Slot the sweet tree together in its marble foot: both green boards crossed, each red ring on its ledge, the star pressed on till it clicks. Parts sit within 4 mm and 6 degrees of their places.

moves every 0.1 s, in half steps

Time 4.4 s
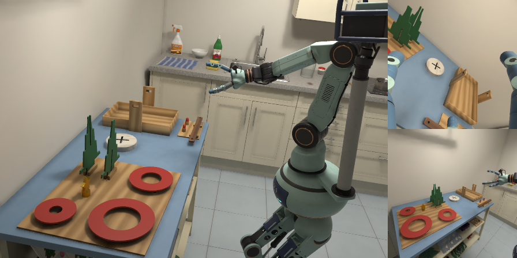C524 R532619642405530508503482598142t500418647i571541647m429541647e648560584

hold
E505504
E516511
E523516
E519513
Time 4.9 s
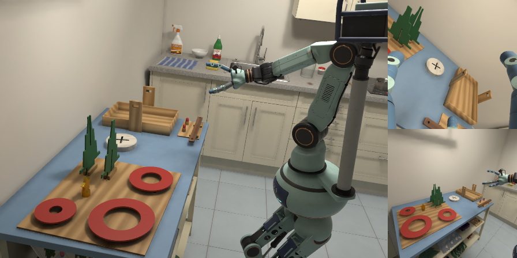C524 R532619642405529508503482598142t500418647i571541647m429541647e648560584

hold
hold
hold
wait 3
E500499
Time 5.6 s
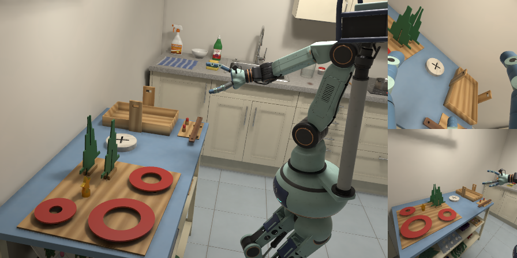C524 R532619642405529508503482598142t500418647i571541647m429541647e648560584

E500485
E500459
E511437
E555450
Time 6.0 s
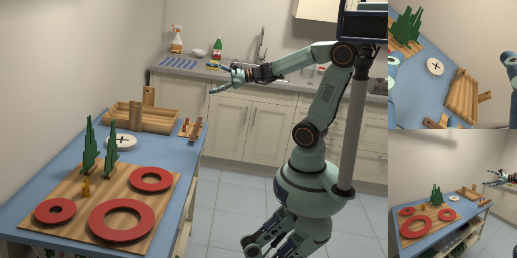C524 R532619642405529508503482598142t500418647i571541647m429541647e648560584

E601472
E633491
E643497
E614521
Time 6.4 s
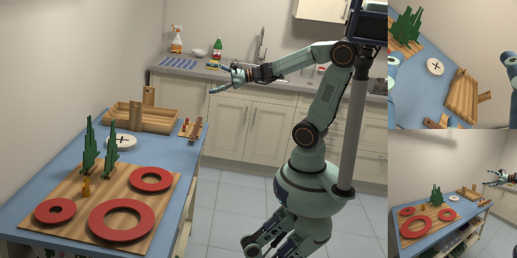C524 R532619642405529508503482598142t500418647i571541647m429541647e648560584

E568549
E530559
E510545
hold
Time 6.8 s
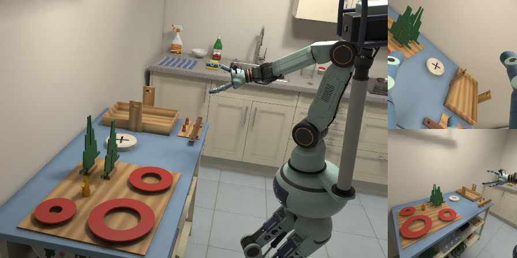C524 R532619642405529508503482598142t500418647i571541647m429541647e648560584

hold
hold
hold
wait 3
E500508
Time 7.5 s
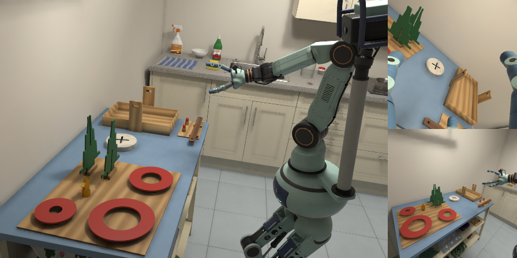C524 R532619642405529508503482598142t500418647i571541647m429541647e648560584

E500519
E500523
hold
hold
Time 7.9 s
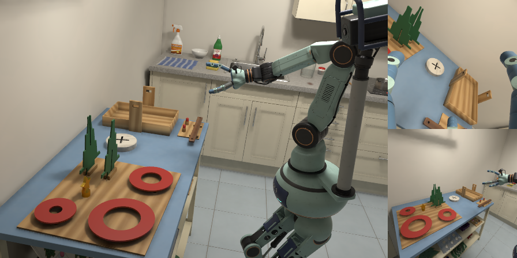C524 R532619642405529508503482598142t500418647i571541647m429541647e648560584

hold
hold
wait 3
R500496500
R500484500e500484500
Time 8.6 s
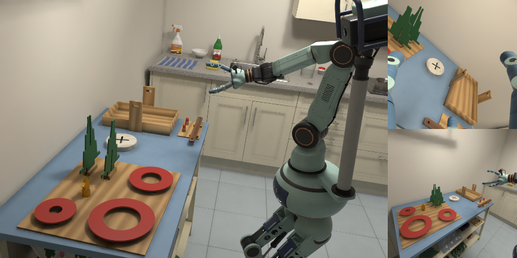C524 R532619642405529508503482598142t500418647i571541647m429541647e648560583

R498466500e500464502
R496452500500500502500e500454502
R496450500e502454500
R500452500e502456500
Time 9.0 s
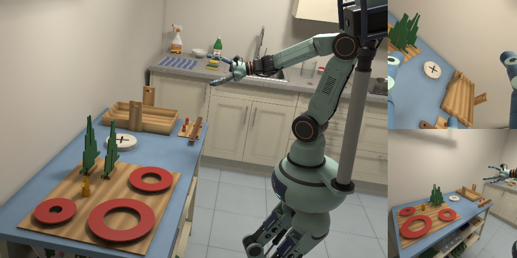C524 R532609642404528508503482598142t500418647i571541647m429541647e648552583

R502464500e500456504
R502482500500500498500e496458508
R500498500
R500504500500500498500
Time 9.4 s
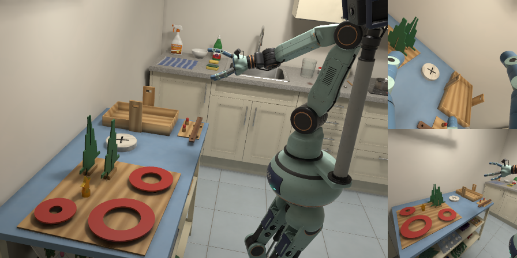C524 R532603642405529508503482598142t500418647i571541647m429541647e648543585

hold
R508494500
hold
B502501499
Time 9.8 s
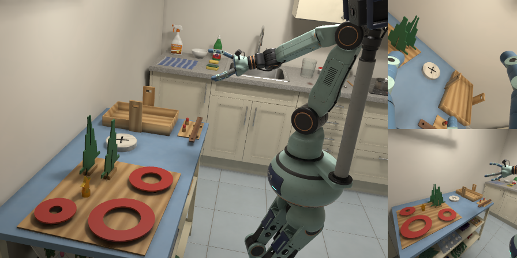C524 R533604642405529508503482598142t500418647i571541647m429541647e648544584

R496500500 B508503495
B517506489
B527510482
B536513476
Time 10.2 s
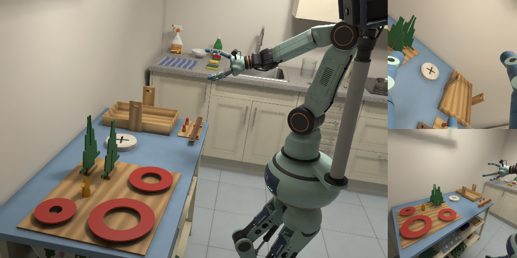C524 R528604642405529511506483598142t500418647i571541647m429541647e641544580

B545516471
B551518467
B556519464
B560520461
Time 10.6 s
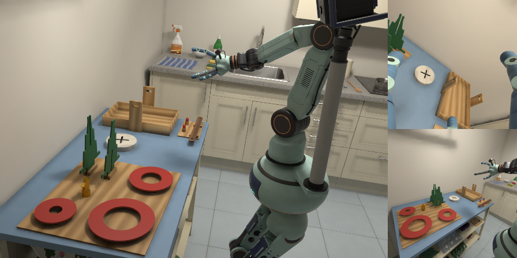C524 R514604641406529519514482597142t500418647i571541647m429541647e619544568

B562521459
B562521459
B561521460
B557520463
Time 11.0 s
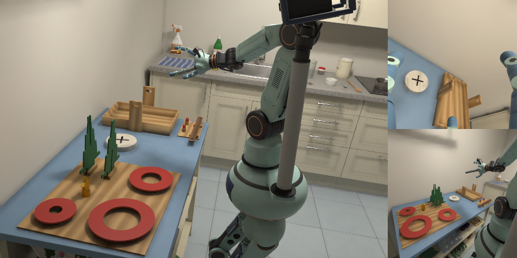C524 R494604641409529531526482595142t500418647i571541647m429541647e589544556

B553518466
B547516469
B539514474
B530511480
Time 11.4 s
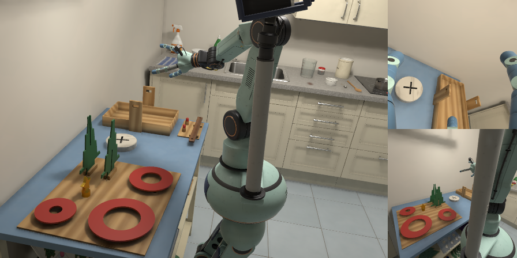C524 R477604644413530540536482592142t500418647i571541647m429541647e565544550

B521508486
B512504492
hold
hold
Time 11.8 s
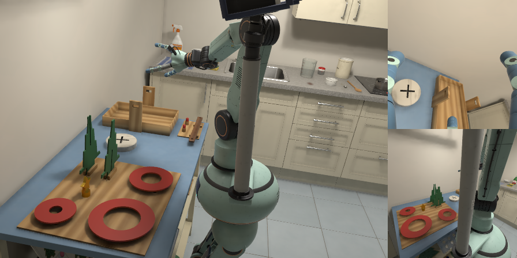C524 R471604645415530543539482590142t500418647i571541647m429541647e558544549

hold
hold
hold
hold
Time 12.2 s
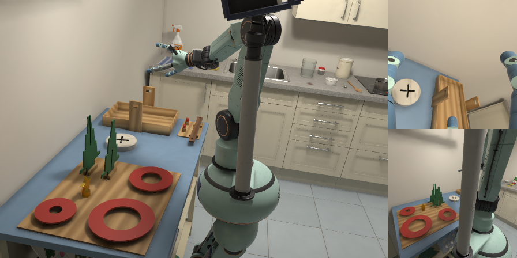C524 R472604645415529543539482590142t500418647i571541647m429541647e558544548

hold
hold
hold
R487496490498494496500t500503500i497498500m503498500
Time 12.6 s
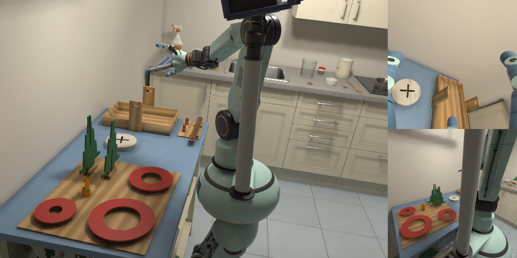C524 R472604645415529543539482590142t500418647i571541647m429541647e558544548

R473490481499486492500t500508503i490494504m510494504
R457486470497478488500t500504500i497498500m503498500
R445484462496470486500t500503499i498499499m502499499
R438480456496466486500
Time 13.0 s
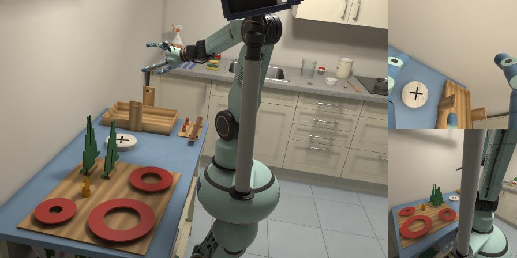C524 R465602640412536531526482595134t500424648i565537648m435537648e559544551

R436482455495464487500t500507499i494497499m506497499
R439486452495464487500t500508502i489494502m511494502
R442492449496462486500t500519503i475486503m525486503
R445498447496462486500t500506499i498499499m502499499
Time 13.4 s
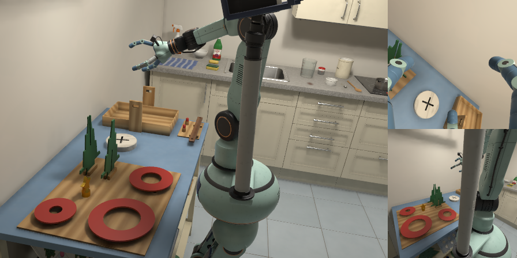C524 R449599627412547504495483598110t500435649i553531649m447531649e556542559

R450504447498464484500t500504498i502501498m498501498
R456512447498466484500t500499498
R460516445497466482500t500502501i489493499m511493499
R462518446499466481500t500501500i498499499m502499499
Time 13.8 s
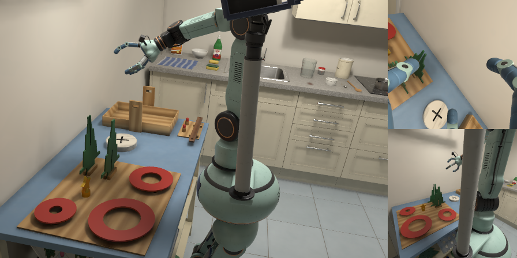C524 R440601614421558481468487594105t500439647i552530647m448530647e550541568

R465522447500466480500t500506499i497498499m503499499
R470524450500468480500t500504499i498499499m502499499
R472526449501468478500t500508500i496498500
R475528452503468477500t500507500i495497500m505497500
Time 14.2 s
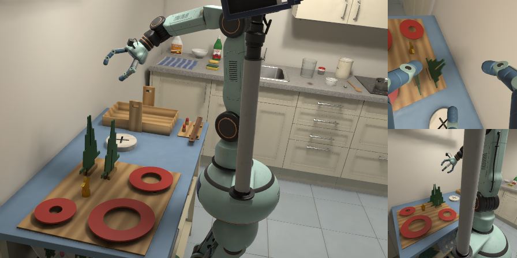C524 R433607602439570464444493582093t500445647i547527646m453527646e541542575

R479528455506470478500t500508500i495497500m505497500
R482530458508472477500t500506500i496497500m505497500
R485530459509472475500t500504500i496497500m504497500
R484530461511472476500t500504500i496498500m504497500
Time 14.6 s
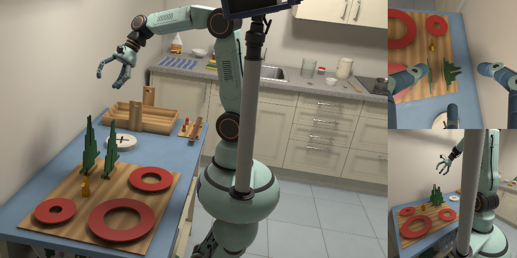C524 R430613593458580458428500570081t500453647i543524646m458524646e530545580

R483532464514474477500t500505500i495498500m504497500
R483532466516476476500t500505500i496498500m504498500
R485530469518478475500t500505500i491495500m509495500
R485532474520478476500t500505500i496497500m504498500
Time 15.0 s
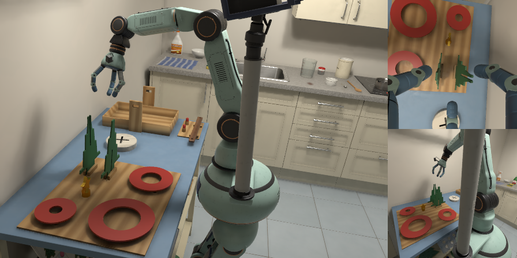C524 R427621584485592463416508553067t500459647i536521647m464521646e518549581

R483534475522478480500t500505500i492495500m508496500
R480536474525478481500t500505500i496498500m504498500
R478538474527480482500t500505500i496498500m504498500
R475540478528482484500t500505500i496498500m504498500
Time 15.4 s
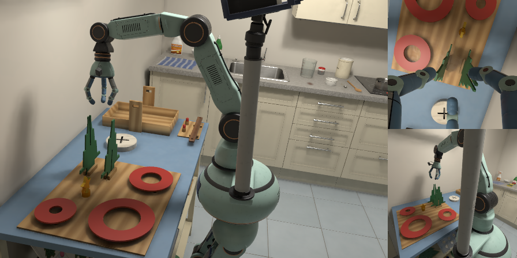C524 R424628580503598478410512542054t500465647i530517647m470518646e506554578

R474542479531484487500t500505500i496498500m504498500
R471546477532484489500t500504500i496498500m504498500
R468552475533484491500t500508498i490494497m510494497
R463556474534486494500t500501500i499499500m501499500
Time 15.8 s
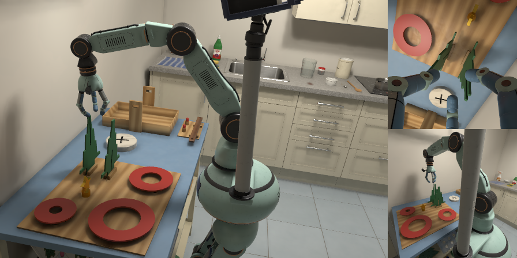C524 R418640575515599506406512532040t500472646i524514646m476514646e494562571

R462560472536486498500
R462564471538486502500
R461568469538486502500
R462570472534488503500
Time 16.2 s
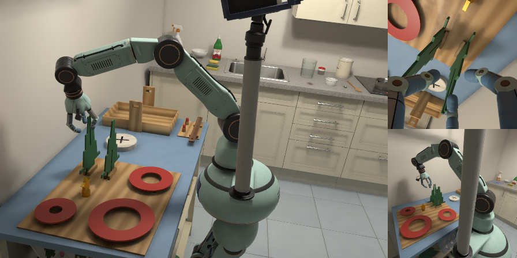C524 R409654569513593534403505524042t500471647i525514646m475514646e484573561

R466570482529490503500
R482562499519494503500
R497550514507498501500
R504526514
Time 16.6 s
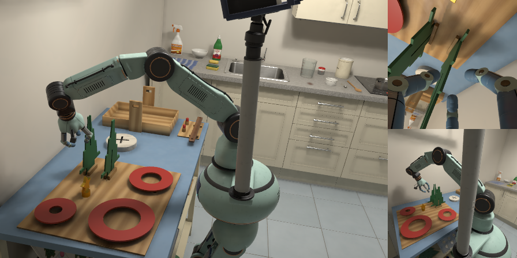C524 R405667568510587548402501520042t500471647i525514646m475514646e478581556

hold
hold
hold
R501500502 E500503
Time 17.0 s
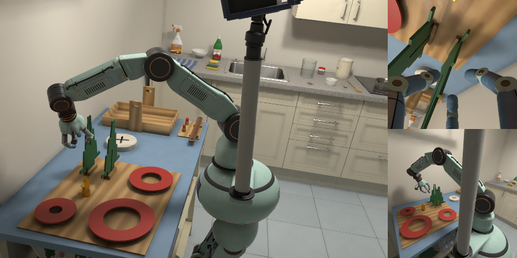C524 R405668569510587548402500520042t500471647i525514646m475514646e478581556

E505519
E512549
E520582
E525604
